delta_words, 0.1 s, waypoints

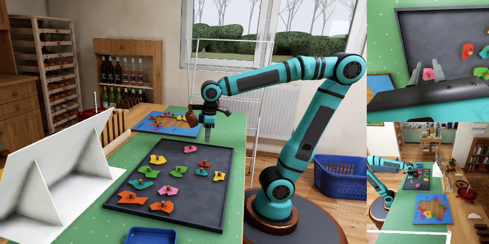R 127 444 1036, 0 100 1, -5 1 -100, 24. Camera 527, 1 33 94, 100 -4 0

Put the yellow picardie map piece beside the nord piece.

R right 17 near 114 tipnear 1
